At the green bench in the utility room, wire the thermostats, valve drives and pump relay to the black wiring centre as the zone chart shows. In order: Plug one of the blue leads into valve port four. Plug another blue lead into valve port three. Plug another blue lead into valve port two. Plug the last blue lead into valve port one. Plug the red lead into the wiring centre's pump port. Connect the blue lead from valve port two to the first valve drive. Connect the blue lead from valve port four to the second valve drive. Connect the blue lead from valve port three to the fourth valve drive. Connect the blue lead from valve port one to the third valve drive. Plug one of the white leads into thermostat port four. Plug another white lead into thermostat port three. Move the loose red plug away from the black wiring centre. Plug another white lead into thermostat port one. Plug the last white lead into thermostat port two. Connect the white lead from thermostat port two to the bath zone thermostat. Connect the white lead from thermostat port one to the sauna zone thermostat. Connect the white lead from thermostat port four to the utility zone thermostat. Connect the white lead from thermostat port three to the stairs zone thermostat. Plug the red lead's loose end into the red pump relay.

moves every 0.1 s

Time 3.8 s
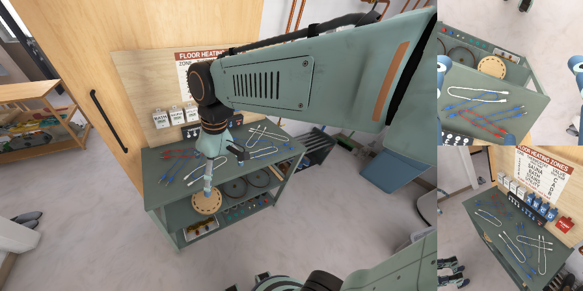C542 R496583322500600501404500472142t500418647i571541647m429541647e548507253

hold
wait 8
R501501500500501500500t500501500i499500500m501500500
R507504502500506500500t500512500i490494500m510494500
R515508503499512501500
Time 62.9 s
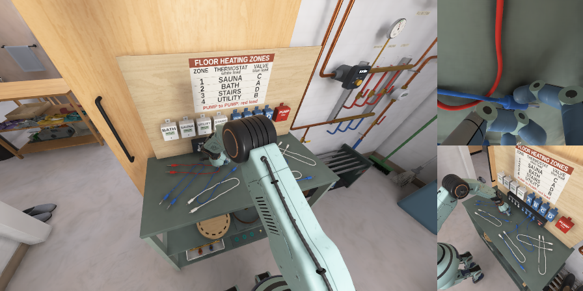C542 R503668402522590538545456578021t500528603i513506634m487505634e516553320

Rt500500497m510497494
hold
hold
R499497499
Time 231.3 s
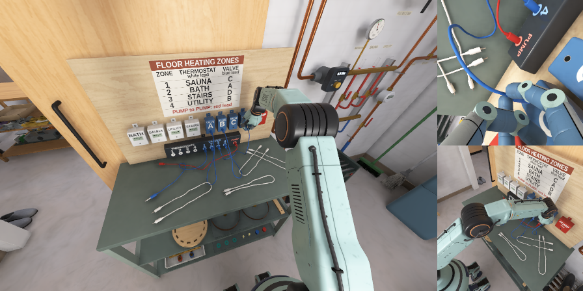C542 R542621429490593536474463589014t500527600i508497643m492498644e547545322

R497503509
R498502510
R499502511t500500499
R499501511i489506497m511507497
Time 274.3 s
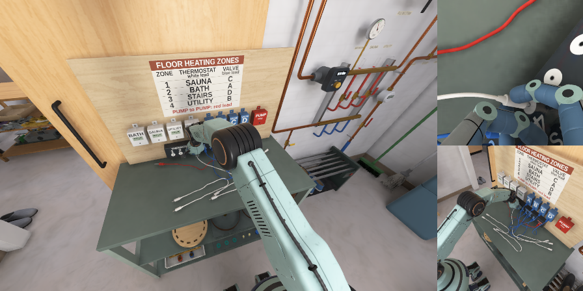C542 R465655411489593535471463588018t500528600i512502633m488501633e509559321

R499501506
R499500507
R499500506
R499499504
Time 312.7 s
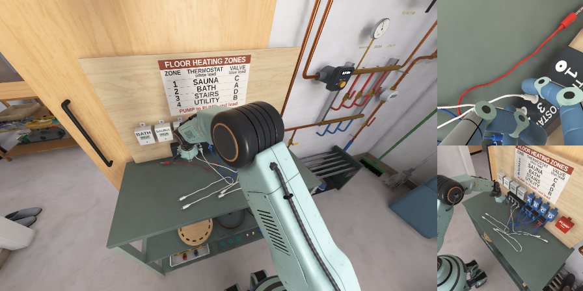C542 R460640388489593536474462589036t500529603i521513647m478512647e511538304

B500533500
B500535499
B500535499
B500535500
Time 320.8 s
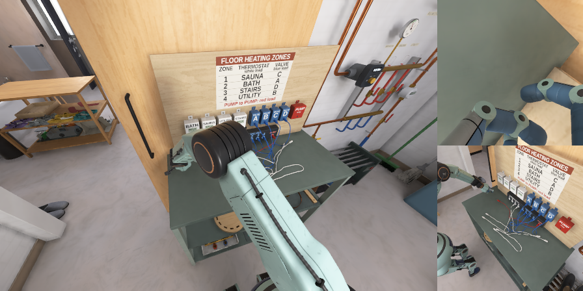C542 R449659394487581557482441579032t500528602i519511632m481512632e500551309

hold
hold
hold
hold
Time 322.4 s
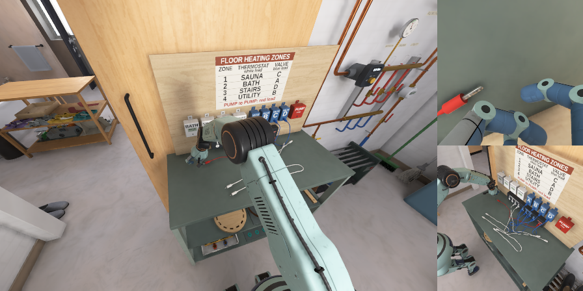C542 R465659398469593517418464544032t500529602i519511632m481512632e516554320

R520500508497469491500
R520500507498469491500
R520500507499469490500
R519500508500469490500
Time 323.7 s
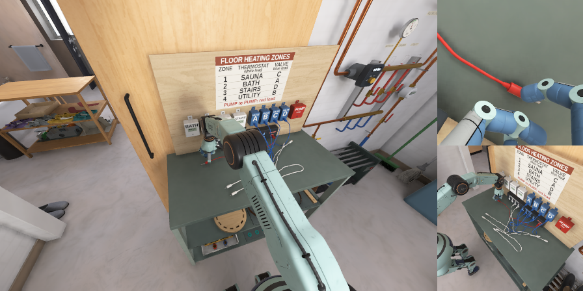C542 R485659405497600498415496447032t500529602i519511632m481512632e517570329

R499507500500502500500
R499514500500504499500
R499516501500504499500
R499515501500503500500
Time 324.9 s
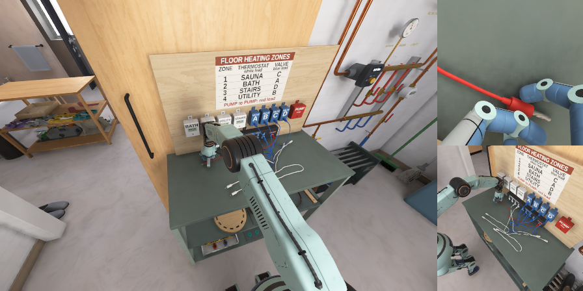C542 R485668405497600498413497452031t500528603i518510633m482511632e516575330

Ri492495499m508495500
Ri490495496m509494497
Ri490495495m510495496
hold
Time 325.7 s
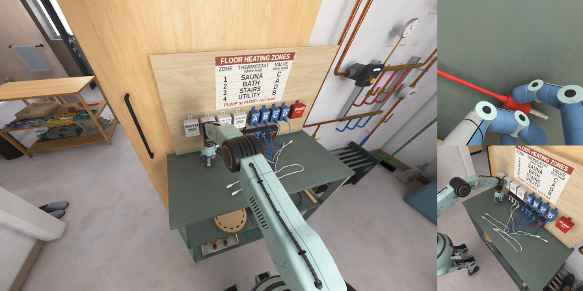C542 R485668405497600498413497452020t500528600i513504634m487504634e516575330

R500495500
R500489500
R500486500
R500485500
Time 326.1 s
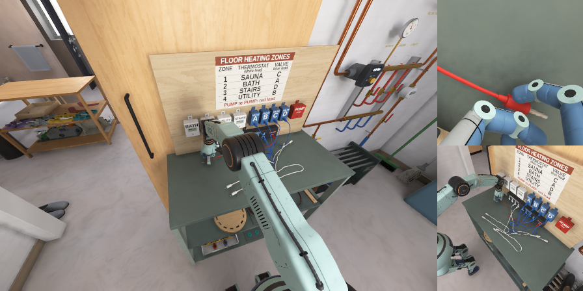C542 R485664405497600498413497452020t500527600i513504634m487504634e516573330

R500485500
R500488500
R500493500
hold
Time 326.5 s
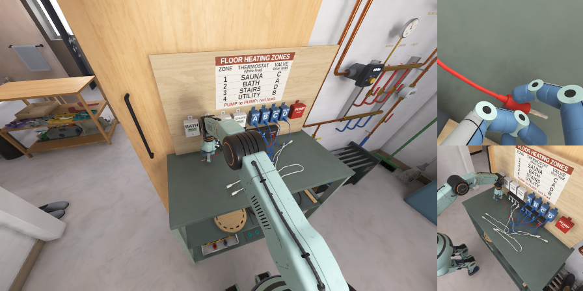C542 R485659405497600498412497452020t500527600i513504634m487504634e517571329

hold
hold
R503500493500498500500
R507500484500497500500
R512499475500496500500
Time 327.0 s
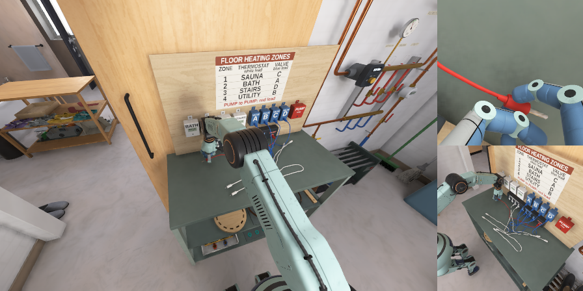C542 R486659402497600498414497450020t500527600i513504634m487504634e517566327

R515499469500494500500
R516499465500493500500
R516499464500494500500
R517499464500494500500
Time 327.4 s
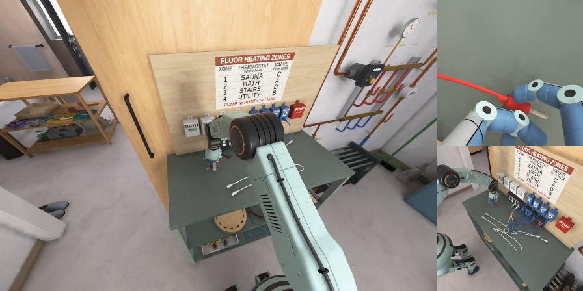C542 R493659387497600499419497442020t500527600i513504634m487504634e521550320

R517500465499493500500
R517501464499493499500
R516503465499493499500
R515509468499494500500
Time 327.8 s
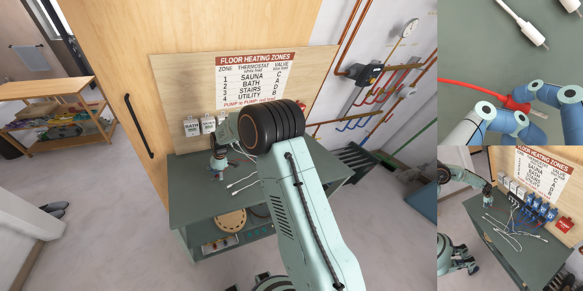C542 R500660372498600498425497434020t500527600i513504634m487504634e524539312

R513516472499495500500
R508518484
R503517495
R500511499
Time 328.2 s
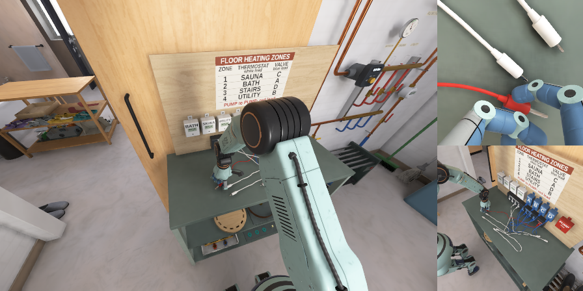C542 R503666364497600498428496430020t500527600i513504634m487504634e525539312

hold
hold
hold
Ri508505501m494504499
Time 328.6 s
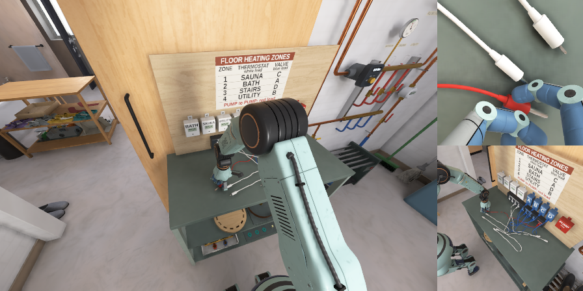C542 R503668364498600497428496430020t500527600i513504634m487504634e525539313

Ri511508505m491507503
Ri512511507m488510507
Rt500500501i510509506m490508506
Ri508507505m493505505
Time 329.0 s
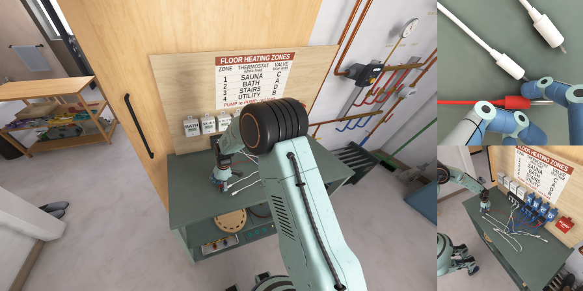C542 R503667364498600497428496431033t500527600i521511638m480511637e525539312

Rt500501502i508505505m493504505
Rt500501502i507503504m494502504
Ri506501504
Ri505500504m494501504
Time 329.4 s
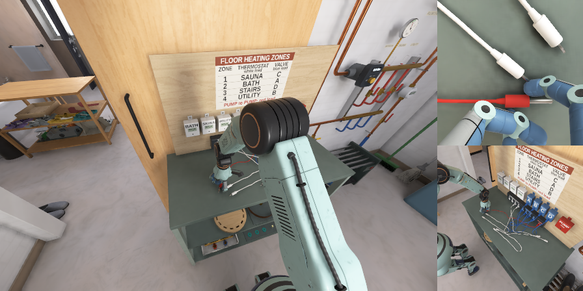C542 R503667364497600497428496431038t500529602i524513640m477512640e525539312

Ri504499504m494500504
hold
hold
R500496500
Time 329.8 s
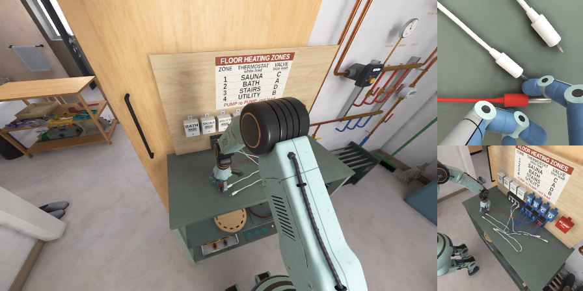C542 R503666364497600497428496431038t500528602i523511642m476511641e525538312

R500486500
R500479500i499501499m502501499
R500478500i496501501m505501501
R500487500i496500502m505500502
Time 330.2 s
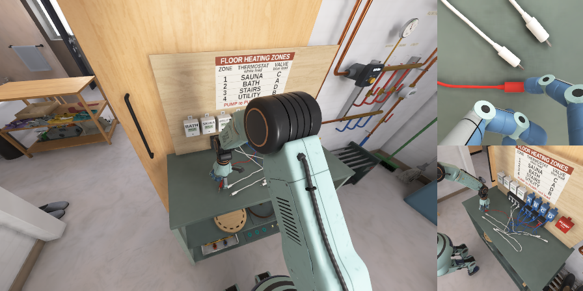C542 R503658364498600498428497431040t500529602i524513643m476513643e526534308

Ri496499502m504499502
Ri498500502m502500502
Rm501500502
R502500500500500501500t500489511i497499492m503499492
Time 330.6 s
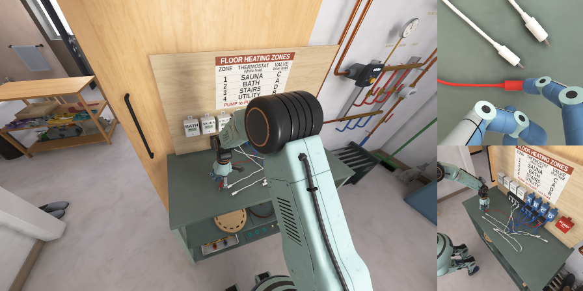C542 R503658364498600497428496431037t500528603i522513646m478512646e526534308

R507501501496502504500t500463527i497498487m503499487
R515502501492505509500t500456527i498499488m502499488
R524503502487508515500
R529503502485509519500t500479508
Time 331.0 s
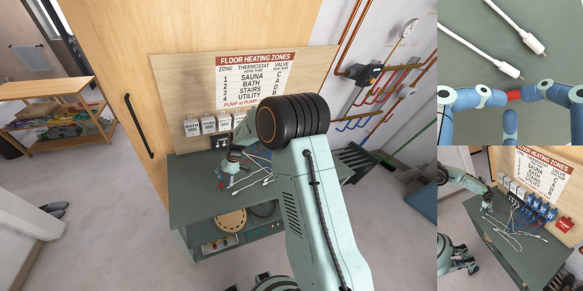C542 R509658364485598487425480437021t500488630i519511633m481511633e533536312

R525503502487508517500
R518503502490507513500
R509502501495504507500
Rt500500499
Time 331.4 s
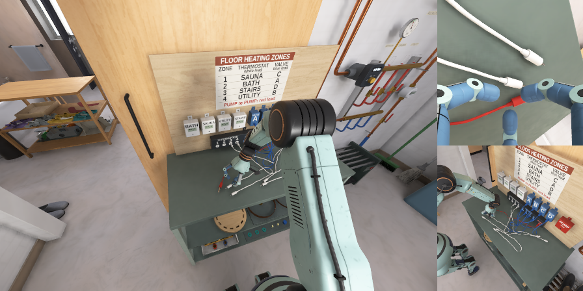C542 R517659364464590476426456449028t500478634i519511632m481511633e541541318

hold
hold
Rt500507502
Rt500509506
Rt500515498
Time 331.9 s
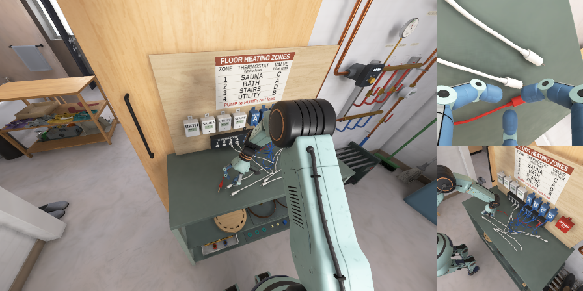C542 R517659364464590476426457449025t500483635i519511632m481511633e542541318

Rt500520490
Rt500520489
Rt500518487
Rt500516486
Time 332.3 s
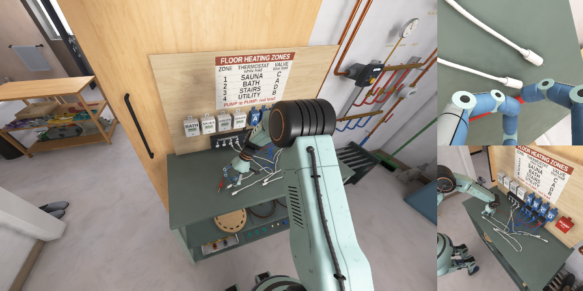C542 R517659364464590476426457449017t500506625i519511632m481511633e542541318

Rt500515484
Rt500514484
Rt500512485
hold
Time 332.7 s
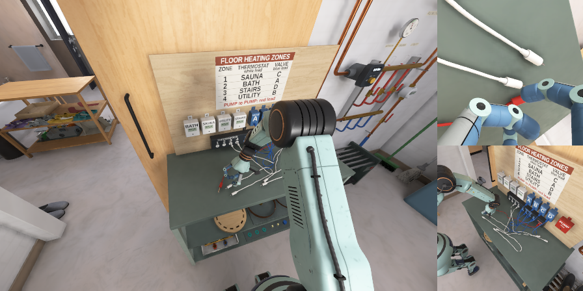C542 R517659364464590476426457449028t500522608i519511632m481511633e542541318

hold
R498507497499501500500t500501499
R497513495499502500500
R498516496t500500502
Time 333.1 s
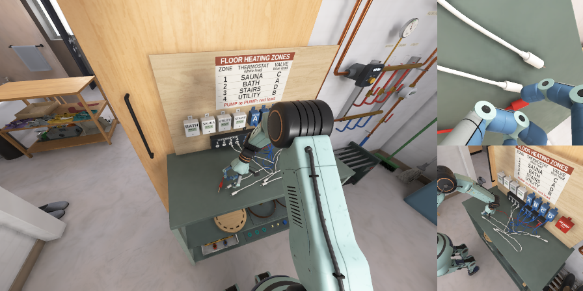C542 R516661363464590475425456450032t500528601i519511632m481511633e541542319

R499516498500501500500
R499513499
R500510499
R500506500
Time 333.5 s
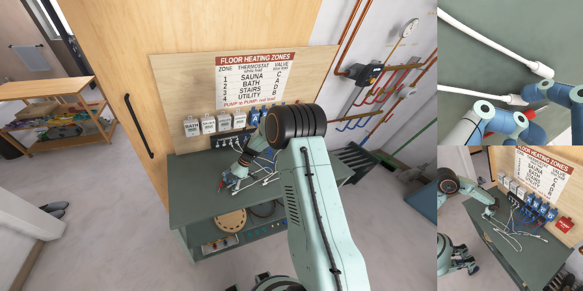C542 R516668362463590476425456451032t500528602i519511632m481511633e541546321

R500502500
hold
hold
Ri493496502m507496502
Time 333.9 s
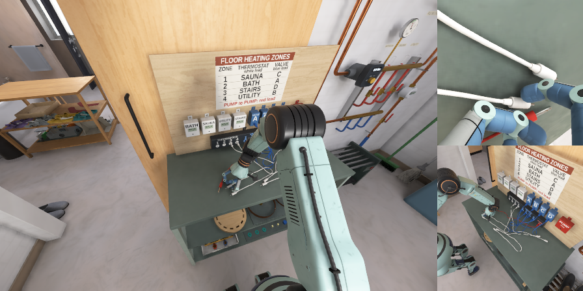C542 R516668362463590476425456451032t500528602i519511633m481511633e541546322

hold
Ri492495499m509495499
Ri490494496m510494496
Ri490494494m509494494
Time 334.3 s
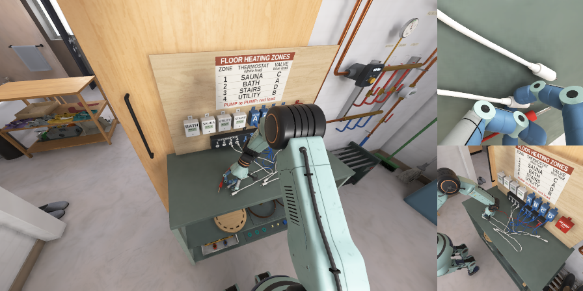C542 R516668362463590476425456451021t500528602i513506634m488507634e541546322

Ri489495493m508495495
Rt500500498
Rt500500497i489498494m509498496
hold
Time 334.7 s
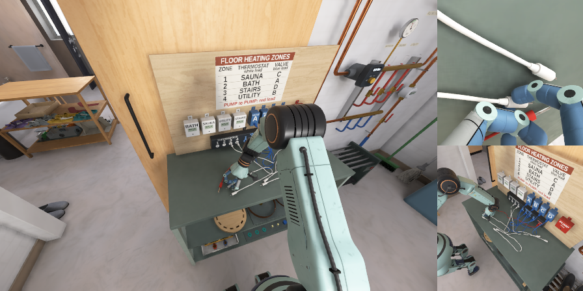C542 R516668362463590476425456451020t500528600i512504633m488505634e541546322

hold
R500496500
R500491500t500500501
R500486500
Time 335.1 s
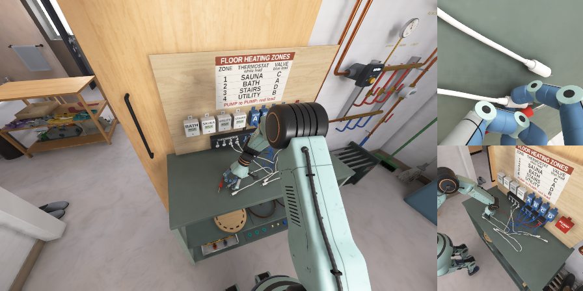C542 R516666362463590476425456451020t500528600i511503633m487504634e541544320

R500485501
R500485501
R500488500
R500492500
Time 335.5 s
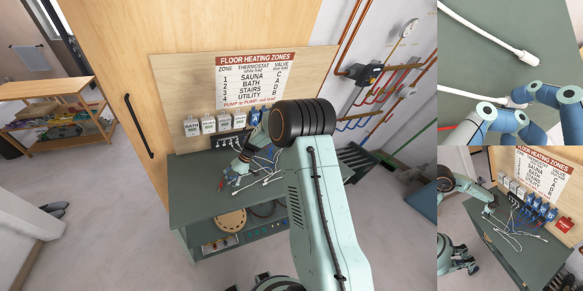C542 R516660362463590476425456451019t500528601i511503633m487504634e541541318

hold
hold
hold
R500491502500503500500
R499480505500506500500
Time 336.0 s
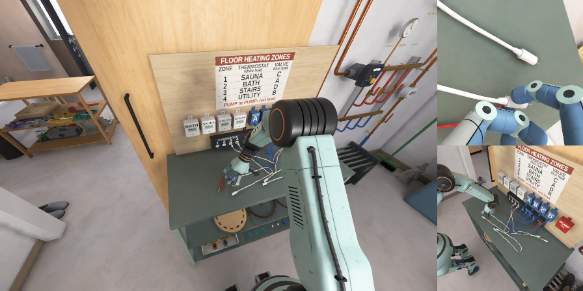C542 R516659362463590476424456451020t500528600i511503633m487504634e541540317

R498468508500508500500
R497460510500510500500
R497456511500511500500
R496457511500512500500
